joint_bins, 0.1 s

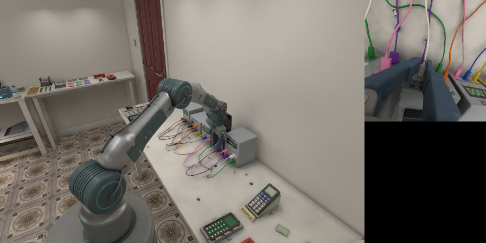R joints -22 59 66 4 53 23, 685 274 71, 2 6 -100, 5 100 6, 11. Torso joints 223. Base. Camera 45 -533 776, 41 78 -47, 87 -49 -5

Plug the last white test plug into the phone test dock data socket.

128 129 125 128 129 128 17 128 128 128 128
